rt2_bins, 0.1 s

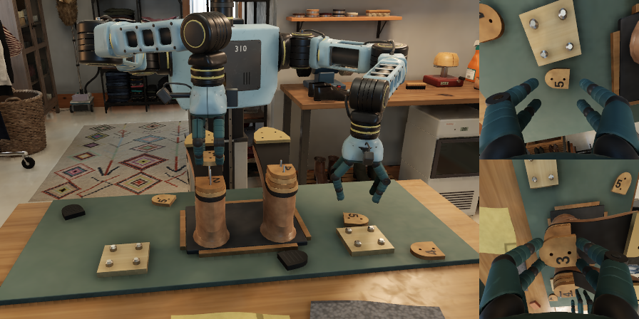R 560 -125 1099, 0 0 -100, -98 20 0, 46, tips 19 -30 131, 19 32 131, -19 34 131, -19 -31 131. L 539 206 968, 0 -1 -100, -37 -93 1, 58, tips 18 37 131, 19 -38 131, -19 -37 131, -19 37 131. Base. Camera 1293 -238 1383, -90 21 -37, 23 97 0

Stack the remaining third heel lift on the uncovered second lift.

0 128 128 128 128 128 128 184 128 128 128 128 128 128 128 128 128 128 128 128 128 128 125 128 128 128 121 128 128 128 128 128 128 128 128 128 128 128 128 128 128 128
